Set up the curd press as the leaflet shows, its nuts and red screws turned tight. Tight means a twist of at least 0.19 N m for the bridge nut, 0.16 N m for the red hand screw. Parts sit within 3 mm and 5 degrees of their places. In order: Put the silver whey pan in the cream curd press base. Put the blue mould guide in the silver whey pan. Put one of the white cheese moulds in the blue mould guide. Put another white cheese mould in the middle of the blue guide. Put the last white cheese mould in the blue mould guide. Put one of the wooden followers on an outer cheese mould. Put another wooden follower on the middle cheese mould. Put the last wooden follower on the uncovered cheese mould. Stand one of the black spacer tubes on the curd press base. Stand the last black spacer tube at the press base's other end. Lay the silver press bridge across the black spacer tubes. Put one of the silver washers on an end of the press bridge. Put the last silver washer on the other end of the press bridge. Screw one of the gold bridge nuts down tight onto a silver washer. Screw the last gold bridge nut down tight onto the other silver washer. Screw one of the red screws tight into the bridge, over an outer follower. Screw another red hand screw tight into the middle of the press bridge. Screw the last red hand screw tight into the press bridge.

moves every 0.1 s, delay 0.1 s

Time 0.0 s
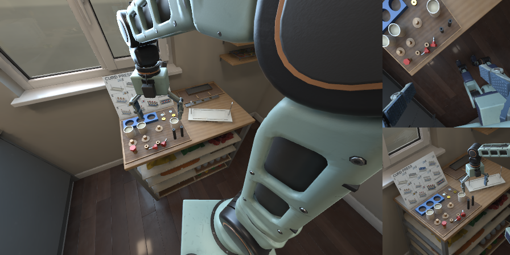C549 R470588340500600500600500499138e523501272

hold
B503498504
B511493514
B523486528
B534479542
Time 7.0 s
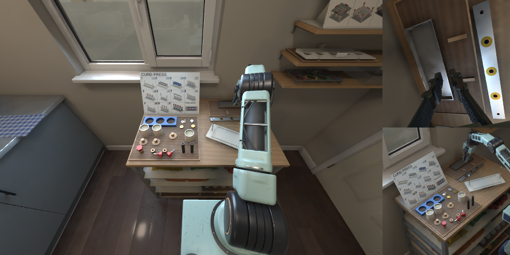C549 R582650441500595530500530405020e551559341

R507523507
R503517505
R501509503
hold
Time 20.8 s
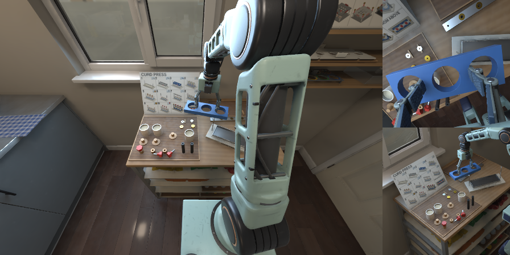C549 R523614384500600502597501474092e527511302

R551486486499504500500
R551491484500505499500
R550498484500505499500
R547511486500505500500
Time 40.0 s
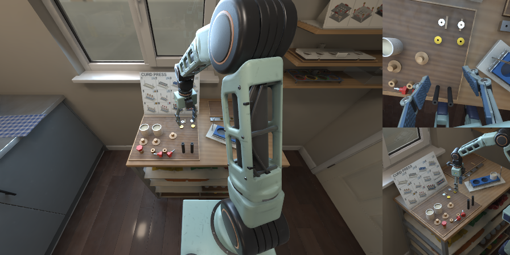C549 R490630377500600500591500541078e520515306

R446508508501493501500
R447508508501494501500
R448509508500494500500
R447510508500494501500
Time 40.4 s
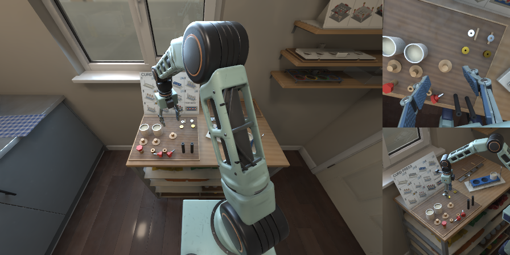C549 R467634380500600500587500550078e509522313

R450510508501494501500
R456510507501495501500
R469512505501496501500
R485514503
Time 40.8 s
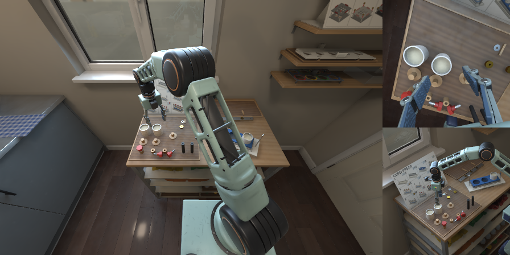C549 R446638383500600500582500557078e498534319

R496508501
hold
R500500500500500500500
hold
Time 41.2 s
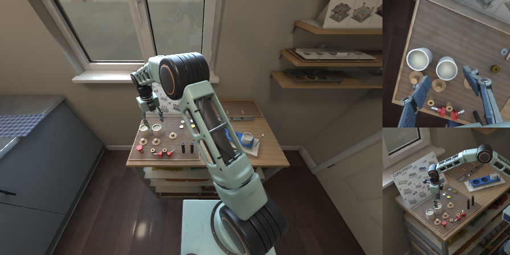C549 R444641384499600501582500558078e495537321

hold
R501508500
R501518501
R501524501
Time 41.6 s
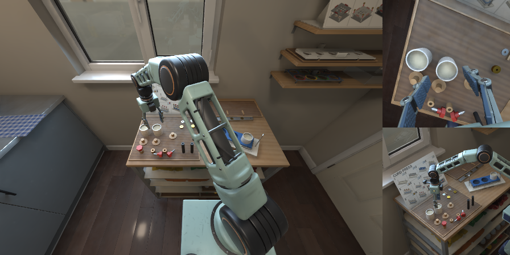C549 R444643384500600501582500558078e495537321

R500524501
R500520500
R500516500
R500508500
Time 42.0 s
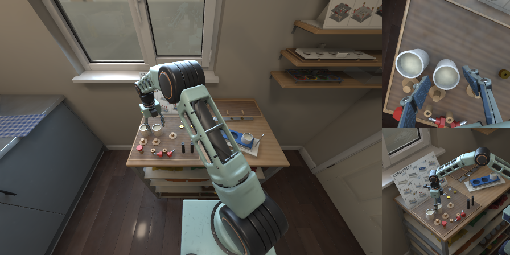C549 R444654384500600500582500558078e493542324

R500503500
hold
R500500500500500500471
hold
hold
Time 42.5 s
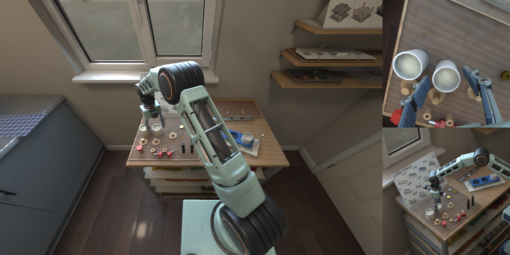C549 R444654384500600501582500558078e493543324

hold
hold
hold
hold
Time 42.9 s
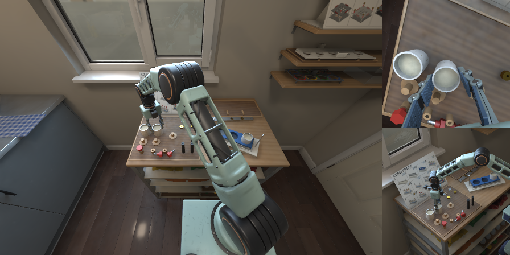C549 R444654384500600501582500558057e493543324

hold
R505488499
R511476499
R521464498
R530460497
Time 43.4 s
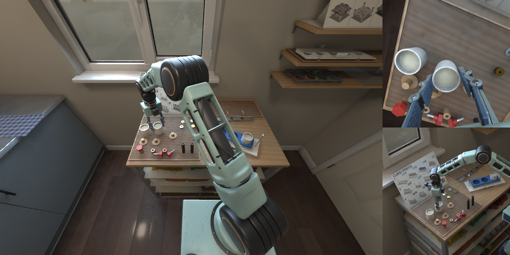C549 R448648384500600501582500558057e495539322

R535457496
R537459496
R539462496
R541465496
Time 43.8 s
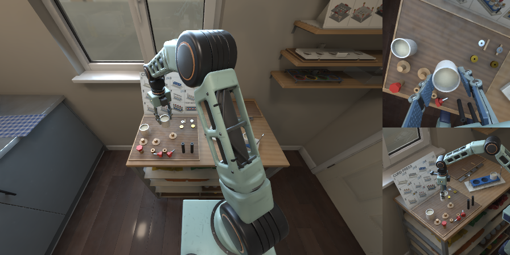C549 R463630382499600501582500558057e506526315

R544468496
R546472495
R549477495
R551481495
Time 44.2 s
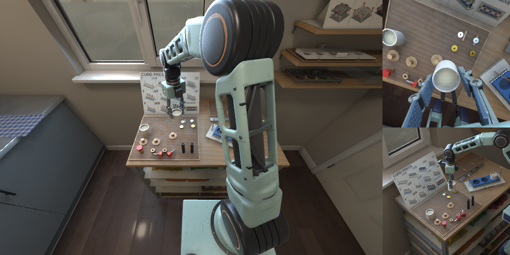C549 R482617380499600501582500558057e517516307

R553486495
R553490495
R553494495
R553497495
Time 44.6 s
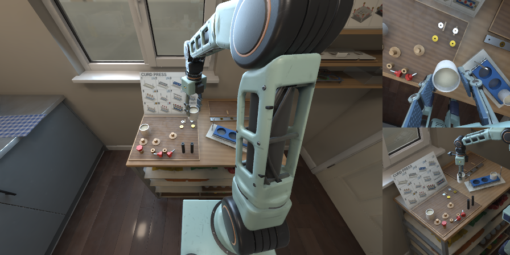C549 R505611378499600501582500558057e526510299

R553502495
R554507495
R552512494
R551516494
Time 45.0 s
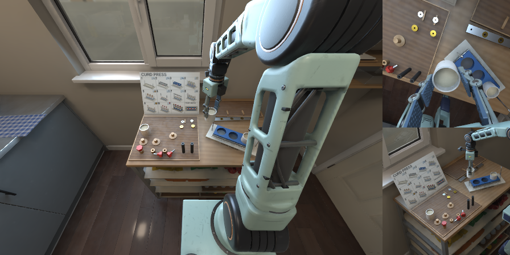C549 R528613376499600501581500558057e533508295

R549522495
R547527496
R544531496
R540532495
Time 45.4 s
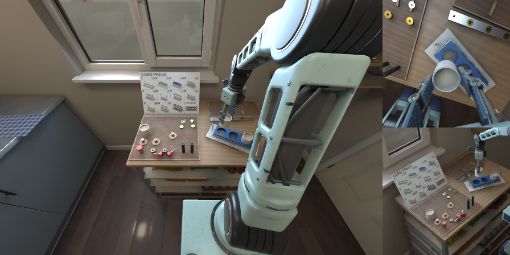C549 R549624374499600501582500558057e539509297

R537533496
R533532497
R521526498
R509518499
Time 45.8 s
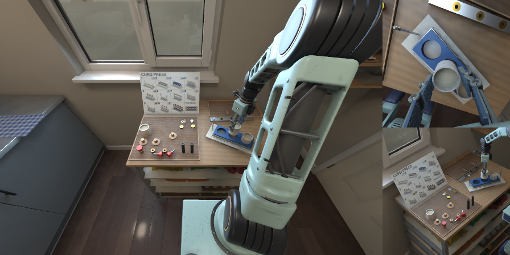C549 R565638372500600500582500558057e546513304

R502509499
R500503499
hold
hold
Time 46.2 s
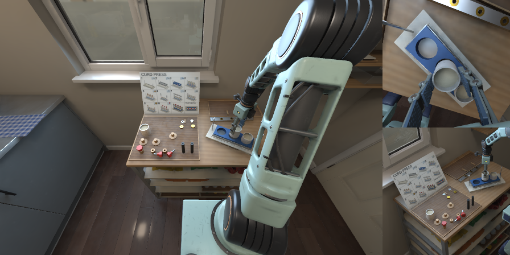C549 R566642372500600501582500558057e548515307

R500501500
R500503500
R500504500
R499504499
R499505499
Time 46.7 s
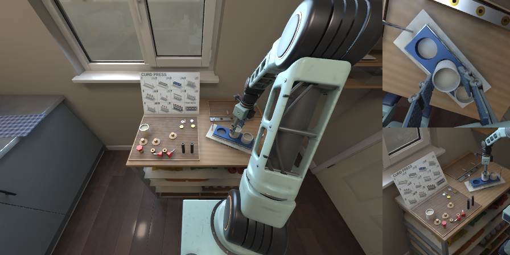C549 R566643372500600501582500558057e548516307

R500505500
R500505500
R500505500
R500505500
